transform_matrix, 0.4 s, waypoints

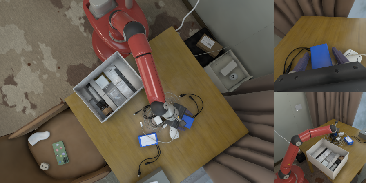R 760 -44 32, 67 38 -64, 49 -87 0, 76. Camera 549 -211 1050, -6 5 -100, 57 82 1
matrix: 0.560 0.491 0.667 0.760 0.314 -0.871 0.377 -0.044 0.767 -0.002 -0.642 0.032; gripper: 0.076

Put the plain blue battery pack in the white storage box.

matrix: 0.560 0.490 0.668 0.761 0.313 -0.872 0.377 -0.044 0.767 -0.002 -0.642 0.032; gripper: 0.046
